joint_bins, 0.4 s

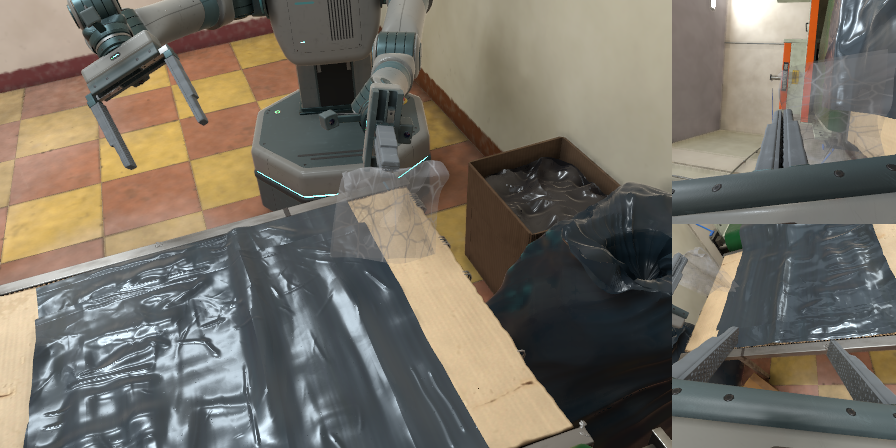R joints 98 28 -59 52 -98 71 -162, 913 -236 793, 66 42 -62, 23 -90 -37, 128. L joints 84 -10 1 25 125 13 -29, 1076 115 818, 98 2 18, 18 -18 -97, 2. Torso joints 199. Camera 1804 90 1327, -77 -6 -64, 0 100 -10

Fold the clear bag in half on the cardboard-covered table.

128 128 128 128 128 128 128 255 111 128 124 152 147 132 112 6 128
